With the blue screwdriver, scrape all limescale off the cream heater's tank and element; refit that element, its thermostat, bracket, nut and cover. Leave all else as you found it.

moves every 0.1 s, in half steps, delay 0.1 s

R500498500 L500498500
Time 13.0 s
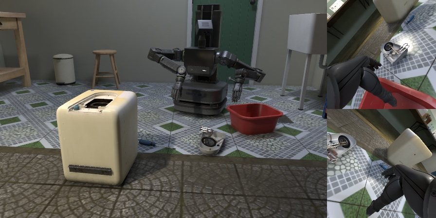C518 R533629723500600500459500409081t513490603i518589604m503590605r489590602l476588586e486557786 L636629712500600500541500591081t513510603i518411604m503411605r489410602l476412586e700599784

R500496500 L500494500
R500486500e500488500 L500486500e500488500
R500474502e500476500 L500474502e500474500
R500458502e500460500 L500458502e500458500
R500446502e500448500 L500446502e500448500
R500432500e500438502 L500432500e500440496
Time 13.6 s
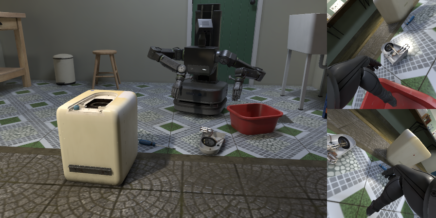C518 R533626723500600500459500409081t513490603i518589604m503590605r489590602l476588586e486554786 L636626712500600500541500591081t513510603i518411604m503411605r489410602l476412586e700596783

R500430500e500436502 L500430500e500440496
R500432500e500438502 L500432500e500440496
R500440500e500444500 L500440502e500442498
R500442500e500444500 L500440502e500444500
R500442502e500444500 L500440502e500442500
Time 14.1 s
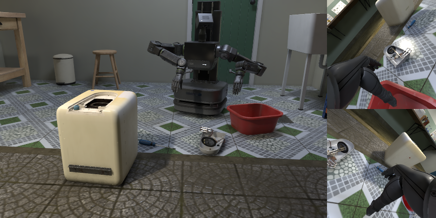C518 R533614722500600500459500409081t513490603i518589604m503590605r489590602l476588586e486542786 L636614712500600500542500591081t513510603i518411604m503411605r489410602l476412586e700585783

R500444502e500444500 L500442500e500442500
R498442502e500442500 L500442500e500442500
R498442502e500442500 L500442500e500442500
R500440500e500442500 L500440502e500442500
R500440500e500442500 L500440502e500442500
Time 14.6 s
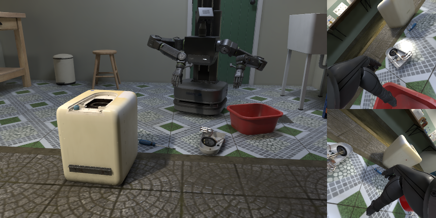C518 R533603722500600500459500409081t513490603i518589604m503590605r489590602l476588586e485531786 L636603712500600500542500591081t513510603i518411604m503411605r489410602l476412586e700574783

R500440500e500442500 L500440502e500442498
R500442502e500444500 L500442502e500444498
R500446502e500448500 L500446502e500446500
R500446502e500448500 L500446500e500446500
R500446500e500448500 L500446500e500444500
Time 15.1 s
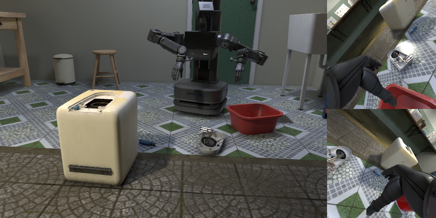C518 R533592722500600500459500409081t513490603i518589604m503590605r489590602l476588586e485520786 L636592712500600500542500591081t513510603i518411604m503411605r489410602l476412586e701563783

R500450500e500448498 L500450500e500444500
R500460500e502456496 L498460502e500450502
L498474502
R500488502
hold
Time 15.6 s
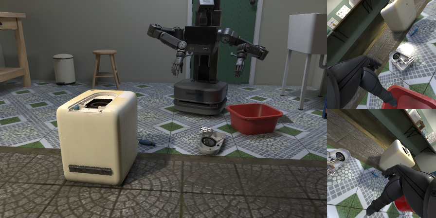C518 R533583722500600500459500409081t513490603i518589604m503590605r489590602l476588586e486511786 L636583712500600500542500591081t513510603i518411604m503411605r489410602l476412586e700553783

hold
hold
R525498509504502484500 Lt500496501i500504501m500504500r500505500l500503502e502492498
R550502518507506471500 L502496500t500490501i500510501m500510500r500510500l500507504
R572504524511508457500 Lt500489501i500512501m500512500r500512500l500509504e506486499
R579506527513508453500 Lt500488500i500511500m500512500r500512500l500510504
